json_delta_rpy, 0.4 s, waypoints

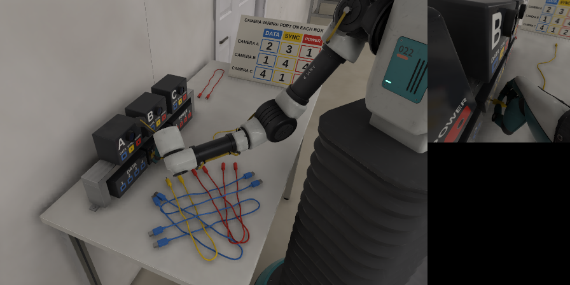R 445 -488 18, 36 -33 -87, -78 -62 -9, 0, tips 18 36 106, 18 57 108, 6 45 63, -10 43 56, -22 42 51. Base. Camera 676 308 722, -38 -69 -62, -87 48 1

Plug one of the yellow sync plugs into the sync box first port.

{"arm": {"position": {"x": 4.9, "y": -5.7, "z": 1.6}, "rotation": {"roll": 0.0, "pitch": -0.1, "yaw": 0.1}, "thumb": {"thumb_x": 3.7, "thumb_y": 21.4, "thumb_z": -13.1}, "index": {"index_x": 5.4, "index_y": -21.8, "index_z": -16.7}, "middle": {"middle_x": 0.0, "middle_y": 0.0, "middle_z": -0.4}, "ring": {"ring_x": 0.0, "ring_y": 0.0, "ring_z": -0.9}, "little": {"little_x": 0.5, "little_y": -0.3, "little_z": 0.5}}, "base": {"forward": 0.1, "left": 0.0, "turn_left": 0.0}}
